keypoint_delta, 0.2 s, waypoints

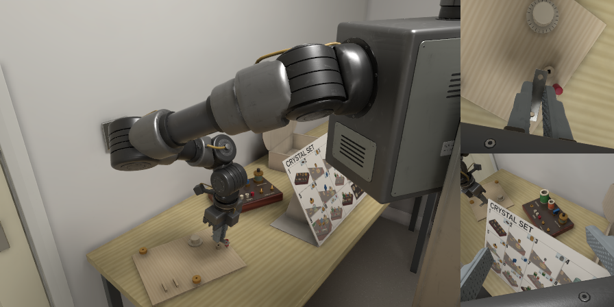R 402 307 1074, -84 54 1, -8 -14 99, 110. L -52 633 807, -17 97 15, 66 0 75, 13. Base. Camera 709, -1 42 91, 100 3 0

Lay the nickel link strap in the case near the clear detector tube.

R500500500 L493496514505498502504498517 B500500500
